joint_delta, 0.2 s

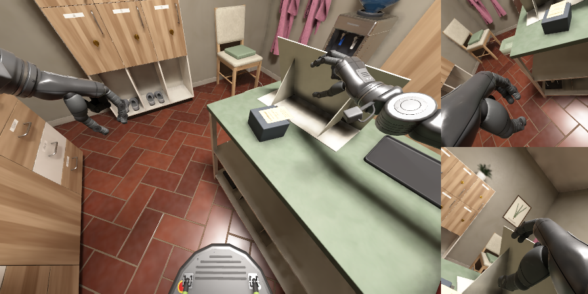R joints 132 75 -127 112 -27 -19 123, 616 -298 217, 78 26 -57, 54 18 82, 72, tips 15 3 125, 24 90 126, 6 91 125, -10 40 66, -21 39 60. L joints 125 77 -88 118 103 -72 16, 434 269 196, -4 -9 -100, -86 50 -1, 31, tips 15 -24 124, 23 -70 125, 6 -70 125, -10 -40 66, -21 -39 60. Torso joints 171. Base. Head 0 41. Camera 164 0 444, 62 0 -78, 1 -100 0

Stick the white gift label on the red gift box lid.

R494495503495497500505499t501501499i500500500m500500500r500500499l500500500 L497496498495499502498499t500500500i500500500m500501500r500500500l500500500 B500500500 E499500
